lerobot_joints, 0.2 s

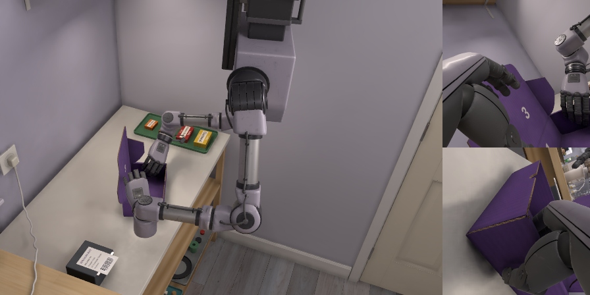R joints -9 -6 95 44 -70 -116, 381 -95 30, 45 15 -88, -10 99 12, 13, tips 15 32 124, 22 60 125, 5 59 125, -12 58 122, -30 57 110. L joints -11 27 102 110 -66 -84, 371 161 189, 20 -71 -68, -27 63 -73, 85, tips 15 4 124, 25 -97 126, 5 -97 126, -15 -97 121, -37 -92 108. Torso joints 679. Base. Camera 112 1337 1380, -1 -77 -64, -100 -5 7
{"right_j1.pos": -9.1, "right_j2.pos": -5.8, "right_j3.pos": 94.5, "right_j4.pos": 44.3, "right_j5.pos": -69.8, "right_j6.pos": -115.8, "right_grip.pos": 13, "right_thumb_x.pos": 15.0, "right_thumb_y.pos": 31.8, "right_thumb_z.pos": 124.1, "right_index_x.pos": 21.6, "right_index_y.pos": 59.8, "right_index_z.pos": 125.2, "right_middle_x.pos": 5.0, "right_middle_y.pos": 59.3, "right_middle_z.pos": 125.1, "right_ring_x.pos": -11.7, "right_ring_y.pos": 57.6, "right_ring_z.pos": 121.7, "right_little_x.pos": -30.2, "right_little_y.pos": 57.5, "right_little_z.pos": 109.9, "left_j1.pos": -11.1, "left_j2.pos": 26.9, "left_j3.pos": 102.3, "left_j4.pos": 110.0, "left_j5.pos": -66.1, "left_j6.pos": -83.7, "left_grip.pos": 89, "left_thumb_x.pos": 14.7, "left_thumb_y.pos": 3.6, "left_thumb_z.pos": 124.4, "left_index_x.pos": 25.1, "left_index_y.pos": -96.9, "left_index_z.pos": 125.8, "left_middle_x.pos": 5.0, "left_middle_y.pos": -96.6, "left_middle_z.pos": 125.8, "left_ring_x.pos": -15.3, "left_ring_y.pos": -97.0, "left_ring_z.pos": 121.4, "left_little_x.pos": -37.5, "left_little_y.pos": -91.8, "left_little_z.pos": 108.0, "t1.pos": 679.0, "forward.pos": 0.0, "left.pos": 0.0, "turn_left.pos": 0.0}

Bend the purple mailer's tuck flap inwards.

{"right_j1.pos": -8.4, "right_j2.pos": -5.7, "right_j3.pos": 92.8, "right_j4.pos": 44.3, "right_j5.pos": -69.1, "right_j6.pos": -116.4, "right_grip.pos": 6, "right_thumb_x.pos": 15.0, "right_thumb_y.pos": 33.3, "right_thumb_z.pos": 124.1, "right_index_x.pos": 21.6, "right_index_y.pos": 55.8, "right_index_z.pos": 125.2, "right_middle_x.pos": 5.0, "right_middle_y.pos": 54.3, "right_middle_z.pos": 125.1, "right_ring_x.pos": -11.7, "right_ring_y.pos": 52.7, "right_ring_z.pos": 121.7, "right_little_x.pos": -29.8, "right_little_y.pos": 55.6, "right_little_z.pos": 108.9, "left_j1.pos": -3.4, "left_j2.pos": 26.3, "left_j3.pos": 90.4, "left_j4.pos": 119.2, "left_j5.pos": -73.5, "left_j6.pos": -79.7, "left_grip.pos": 90, "left_thumb_x.pos": 14.8, "left_thumb_y.pos": 3.3, "left_thumb_z.pos": 124.4, "left_index_x.pos": 25.1, "left_index_y.pos": -96.7, "left_index_z.pos": 125.8, "left_middle_x.pos": 5.0, "left_middle_y.pos": -96.7, "left_middle_z.pos": 125.8, "left_ring_x.pos": -15.4, "left_ring_y.pos": -97.1, "left_ring_z.pos": 121.4, "left_little_x.pos": -37.8, "left_little_y.pos": -95.7, "left_little_z.pos": 106.1, "t1.pos": 679.0, "forward.pos": 0.0, "left.pos": 0.0, "turn_left.pos": 0.0}
